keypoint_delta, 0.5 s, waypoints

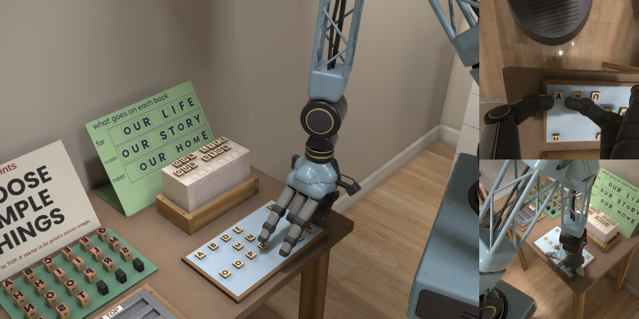R 144 795 920, -5 100 -5, -70 -7 -71, 17, tips 0 -21 158, 30 125 157, 0 19 160, -30 124 157. Camera 1608, -1 56 83, 100 2 0

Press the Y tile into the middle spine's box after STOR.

R500516500492499493507500508t500505500i500500500m500495500r500500500
